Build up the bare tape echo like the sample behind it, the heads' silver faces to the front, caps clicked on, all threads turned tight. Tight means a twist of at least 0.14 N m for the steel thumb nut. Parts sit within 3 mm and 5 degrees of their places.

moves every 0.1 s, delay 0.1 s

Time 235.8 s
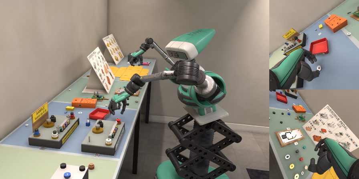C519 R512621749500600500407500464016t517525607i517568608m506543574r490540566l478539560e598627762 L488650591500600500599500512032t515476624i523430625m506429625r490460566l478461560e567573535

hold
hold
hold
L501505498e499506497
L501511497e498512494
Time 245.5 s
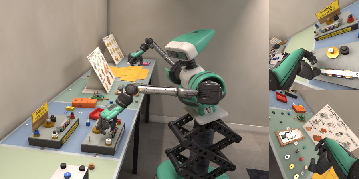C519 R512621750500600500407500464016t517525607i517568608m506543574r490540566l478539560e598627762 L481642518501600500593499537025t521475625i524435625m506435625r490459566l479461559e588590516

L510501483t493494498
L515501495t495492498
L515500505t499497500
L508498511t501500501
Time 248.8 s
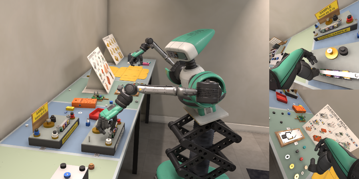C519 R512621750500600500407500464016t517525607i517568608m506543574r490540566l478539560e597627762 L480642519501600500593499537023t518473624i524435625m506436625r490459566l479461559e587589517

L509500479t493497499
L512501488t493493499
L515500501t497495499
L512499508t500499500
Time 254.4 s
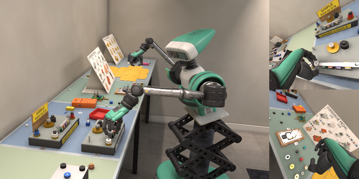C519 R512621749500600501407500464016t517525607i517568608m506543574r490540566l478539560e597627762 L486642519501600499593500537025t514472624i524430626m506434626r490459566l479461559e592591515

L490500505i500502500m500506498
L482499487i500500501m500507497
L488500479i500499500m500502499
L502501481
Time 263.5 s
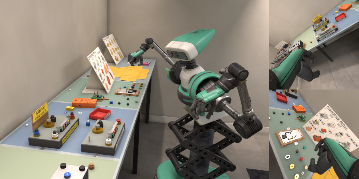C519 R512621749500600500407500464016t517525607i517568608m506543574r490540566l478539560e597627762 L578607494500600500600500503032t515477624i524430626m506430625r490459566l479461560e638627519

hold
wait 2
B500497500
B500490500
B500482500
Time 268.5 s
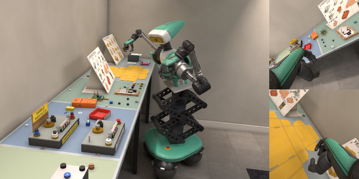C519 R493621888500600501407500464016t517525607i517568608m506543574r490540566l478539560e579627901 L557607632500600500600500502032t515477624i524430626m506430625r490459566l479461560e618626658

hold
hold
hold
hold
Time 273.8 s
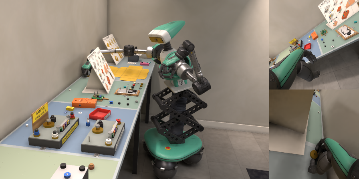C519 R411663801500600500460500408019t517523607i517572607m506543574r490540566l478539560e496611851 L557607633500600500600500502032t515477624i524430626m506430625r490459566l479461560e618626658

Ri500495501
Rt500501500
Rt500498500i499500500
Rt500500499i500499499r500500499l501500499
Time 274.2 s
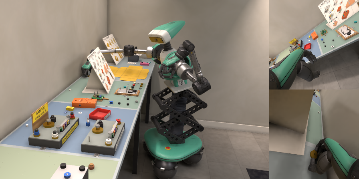C519 R411663801500600500460500408015t517525607i517567608m506543574r490540566l478539560e496611851 L558607633500600500600500502032t515477624i524430626m506430625r490459566l479461560e618626658

Rt500503498i501496498m500500497r500500497l501500497
Rt500505498i501495498
R500500501m500500497r500500497
R500491501t500505499i501494499m500500497r500500497l501501497
R500480500m500500497
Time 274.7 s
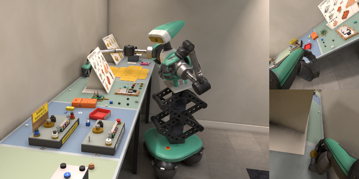C519 R411663801500600500460500408013t517527606i518566606m506543571r490540563l479539557e496611851 L557607633500600500600500502032t515477624i524430626m506430625r490459566l479461560e618626658

R501466500m500500497r500500497
R501457500500501500500t501505498i501494498m500500497r500501497l500500498e501479501
R501447500500504500500e503473502
R501439500500507500500m500500497r500501497l500500498e503470501
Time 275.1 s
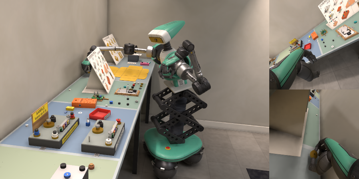C519 R411652801500600500459500409013t517527606i518566607m506543567r490540560l479540554e497606852 L557607633500600500600500502032t515477624i524430626m506430625r490459566l479461560e618626658

R503431501500510500500e506468503
R506427501500513500500e507467503
R509425501500515500500t500505498m500501498r500501499l500501499e509465503
R513426502500516500500e512465504
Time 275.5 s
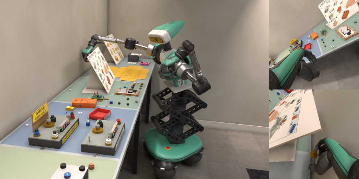C519 R412626801500600500448500415012t518527607i518566607m506543564r490541557l479540552e499593853 L557607633500600500600500502032t515477624i524430626m506430625r490459566l479461560e618627658

R517429504500517500500e515465506
R522432505500518500500m500501499r499501499l500501499
R528441507500517499500
R534449507500516499500
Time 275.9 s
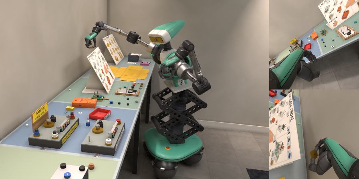C519 R418597802500600500429500429013t517527607i518566607m506544563r490542556l478541551e504579855 L557607633500600500600500502032t515477624i524430626m506430625r490459566l479461560e619626658

R540462509500515500500
R546472510500514500500e526486532
R553484512500513499500e528493537
R558492512500512499500e524504537
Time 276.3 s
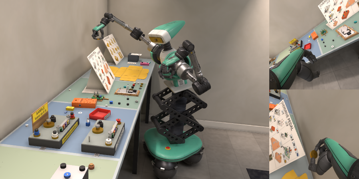C519 R434581806499600500416500446013t517527607i518566607m506545562r490542556l478542551e513572865 L557607633500600500600500502032t515477624i524430626m506430625r490459566l479461560e618626658

R559499513500511499500e518516535
R554502512500510499500e516517530
R542504510500507499500e512514522
R531505506500504499500e507511514
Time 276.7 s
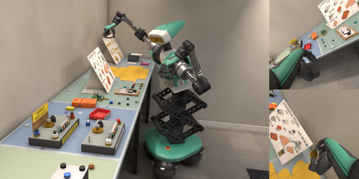C519 R457580810499600500408499460013t517527607i518566607m506545562r490542556l478542551e522576879 L557607633500600500600500502032t515477624i524430626m506430625r490459566l479461560e618627658

R518506504e502510508
R509505501
R503502500500500499500
hold
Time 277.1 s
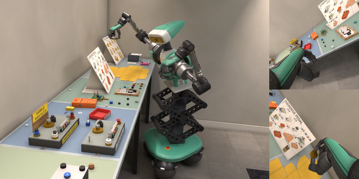C519 R465581812499600500407499463013t517527607i518566607m506545562r490542556l478542551e524579883 L557607633500600500600500502032t515477624i524430626m506430625r490459566l479461560e618626658

hold
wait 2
B500501500
B501505500
B502511500
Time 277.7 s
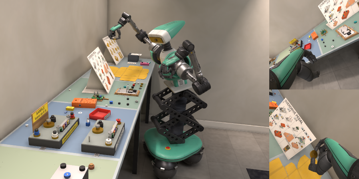C519 R466582812500600500407500464013t517527607i518566607m506545562r490542556l478542551e524579883 L557607633500600500600500502032t515477624i524430626m506430625r490459566l479461560e618626658

B503517500
B503523500
B504529500
B505535500
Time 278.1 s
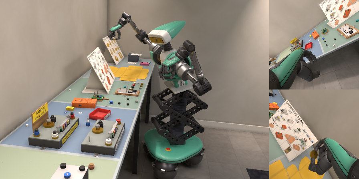C519 R466582806500600500407500464013t517527607i518566607m506545562r490542556l478542551e524579877 L558607627500600500600500502032t515477624i524430626m506430625r490459566l479461560e619626652

B506540499
B506545499
B507549499
B508554500
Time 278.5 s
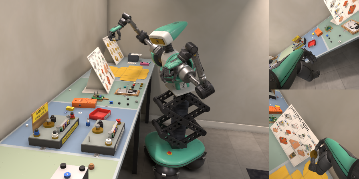C519 R467582791500600500407500464013t517527607i518566607m506545562r490542556l478542551e526579862 L558606611500600500600500502032t515477624i524430626m506430625r490459566l479461560e619626636

B509558500
B509562500
B509566500
B510569499
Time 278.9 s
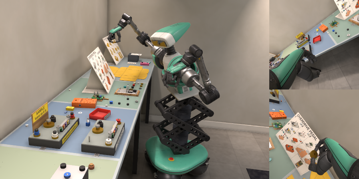C519 R468582768500600500407500464013t517527607i518566607m506545562r490542556l478542551e527579839 L559607588500600500600500502032t515477624i524430626m506430625r490459566l479461560e620626614

B510571499
B511573499
B511575500
B511577500
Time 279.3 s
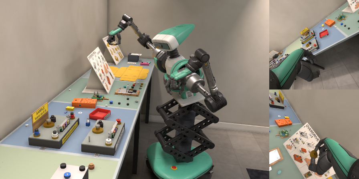C519 R470582739500600500407500464013t517527607i518566607m506545562r490542556l478542551e529579811 L561607560500600500600500502032t515477624i524430626m506430625r490459566l479461560e622626585

B511577500
B511577499
B512577499
B511577499
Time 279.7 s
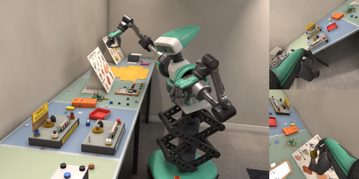C519 R471582708500600500407500464013t517527607i518566607m506545562r490542556l478542551e530579780 L562607529500600500600500502032t515477624i524430626m506430625r490459566l479461560e623626554

B511575500
B510573499
B510571500
R500500502 B510569499
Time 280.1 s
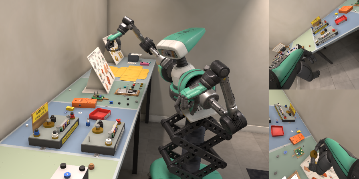C519 R473582678500600500407500464013t517527607i518566607m506545562r490542556l478542551e532579749 L563607498500600500600500502032t515477624i524430626m506430625r490459566l479461560e624626524

B510566500
B509562499
B509558500
B508554499
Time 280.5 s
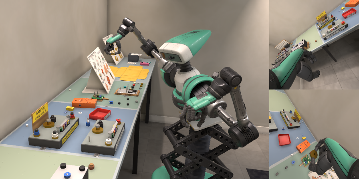C519 R474582651500600500407500464013t517527607i518566607m506545562r490542556l478542551e533580723 L564607471500600500600500501032t515477624i524430626m506430625r490459566l479461560e626626497

B507550500
B506545500
B506540500
B505535499
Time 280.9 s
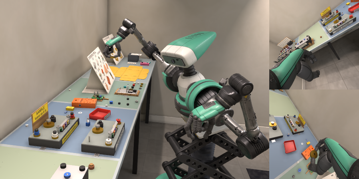C519 R475582631500600500407500464013t517527607i518566607m506545562r490542556l478542551e534580702 L565607451500600500600500501032t515477624i524430626m506430625r490459566l479461560e626626476

B504529499
B503523500
B503517500
B502511500
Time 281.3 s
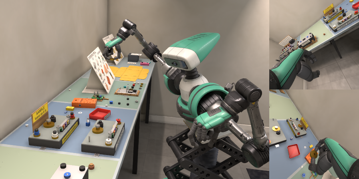C519 R476582619500600500406500465013t517527607i518566607m506545562r490542556l478542551e535580690 L565607439500600500600500501032t515477624i524430626m506430625r490459566l479461560e627626464

Rt501505498r500501500
hold
hold
hold
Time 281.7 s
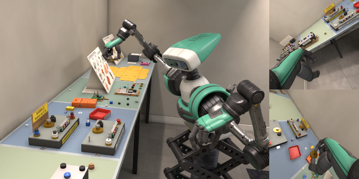C519 R476582616500600500406500465013t518527607i518566607m506545562r490543556l478542551e535580687 L565607436500600500600500501032t515477624i524430626m506430625r490459566l479461560e627626461

hold
hold
hold
hold
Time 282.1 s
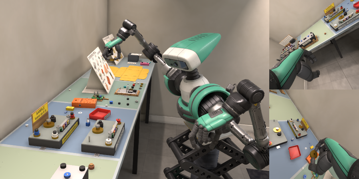C519 R476582616500600500406500465013t518527607i518566607m506545562r490543556l478542551e535580687 L565607436500600500600500501032t515477624i524430626m506430625r490459566l479461560e627626461

R499503492500499500500
R498507481500498500500
R497511471500497500500
R496514465500496500500
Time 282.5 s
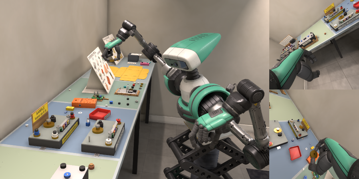C519 R475583613500600500407500463013t518527607i518566607m506545562r490543556l478542551e534579686 L566607436500600500600500501032t515477624i524430626m506430625r490459566l479461560e627626461

R495517456500495500500
R494521449500494500500e482492474
R493524442500492500500e480493469
R492526438500491501500e478495464
